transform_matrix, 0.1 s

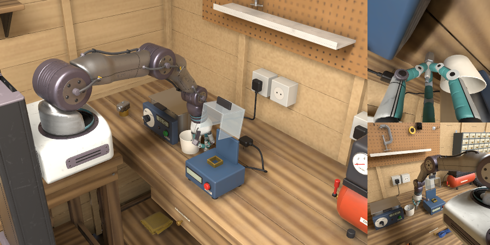R 571 81 53, 26 4 -96, -14 99 0, 6, tips 0 -10 123, 7 4 123, -10 6 123. Camera -270 -896 899, 52 69 -51, 79 -61 -1
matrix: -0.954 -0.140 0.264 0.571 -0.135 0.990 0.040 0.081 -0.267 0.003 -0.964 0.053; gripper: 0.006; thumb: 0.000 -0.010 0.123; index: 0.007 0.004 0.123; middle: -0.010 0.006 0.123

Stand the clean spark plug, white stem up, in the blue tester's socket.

matrix: -0.954 -0.140 0.264 0.570 -0.135 0.990 0.038 0.081 -0.267 0.001 -0.964 0.058; gripper: 0.000; thumb: 0.000 -0.001 0.118; index: -0.005 -0.003 0.115; middle: 0.003 -0.002 0.115
